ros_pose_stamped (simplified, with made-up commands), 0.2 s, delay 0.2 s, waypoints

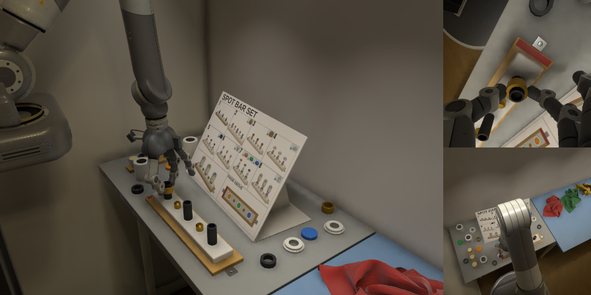R 394 -14 80, 3 -6 -100, 81 58 -1, 30, tips 0 -28 175, 30 95 176, 0 25 178, -30 94 176. Camera 76 -922 664, 43 78 -45, 87 -49 -2
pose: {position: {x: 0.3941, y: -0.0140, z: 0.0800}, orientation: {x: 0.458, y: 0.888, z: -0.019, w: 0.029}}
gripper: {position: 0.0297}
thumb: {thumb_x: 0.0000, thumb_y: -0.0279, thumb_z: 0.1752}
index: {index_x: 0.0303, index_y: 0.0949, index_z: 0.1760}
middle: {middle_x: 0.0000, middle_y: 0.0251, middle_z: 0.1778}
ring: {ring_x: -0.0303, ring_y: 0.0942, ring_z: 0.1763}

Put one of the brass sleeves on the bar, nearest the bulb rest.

pose: {position: {x: 0.3943, y: -0.0139, z: 0.0702}, orientation: {x: 0.454, y: 0.890, z: -0.018, w: 0.032}}
gripper: {position: 0.0156}
thumb: {thumb_x: 0.0000, thumb_y: -0.0162, thumb_z: 0.1715}
index: {index_x: 0.0303, index_y: 0.0946, index_z: 0.1762}
middle: {middle_x: 0.0000, middle_y: 0.0077, middle_z: 0.1723}
ring: {ring_x: -0.0303, ring_y: 0.0941, ring_z: 0.1763}
